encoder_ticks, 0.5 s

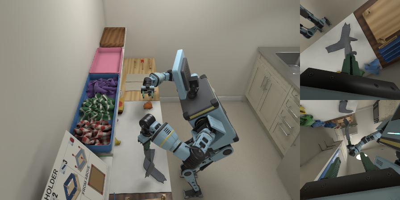R joints 88 69 -52 116 164 -48 102, 450 -164 270, 1 100 1, -100 1 0, 60. L joints 156 61 -96 96 110 -111 172, 476 375 303, 0 0 -100, 73 69 -1, 4. Torso joints 316. Base. Camera 518 1239 1348, -5 -78 -62, -100 5 2
3050,2837,1453,3371,3911,1503,3210,60,3828,2741,959,3144,3297,780,4002,4,316,0,0,2048

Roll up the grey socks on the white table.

3051,2837,1454,3371,3911,1503,3211,60,3979,2725,754,3144,3354,855,4013,5,315,0,0,2048
